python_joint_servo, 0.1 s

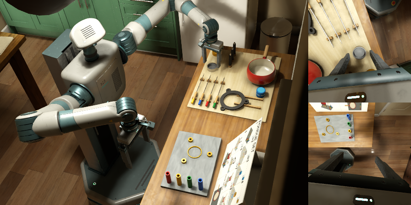R joints -25 133 42 105 130 -88 39, 501 -343 340, 0 0 -100, 0 -100 0, 128. L joints 101 86 -101 117 -90 89 -66, 440 519 57, 0 0 -100, -99 13 0, 80. Torso joints 623. Base. Camera 1125 -1001 1588, -41 54 -74, 87 48 -13
right.servo_j([-0.428, 2.326, 0.731, 1.831, 2.261, -1.539, 0.681])
right.gripper.move(0.128)
left.servo_j([1.757, 1.502, -1.771, 2.048, -1.570, 1.547, -1.152])
left.gripper.move(0.080)
torso.move(0.623)
base.move(0.000, 0.000, 0.000)

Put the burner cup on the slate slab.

left.servo_j([1.747, 1.502, -1.777, 2.048, -1.578, 1.532, -1.153])
base.move(0.000, 0.000, -0.001)
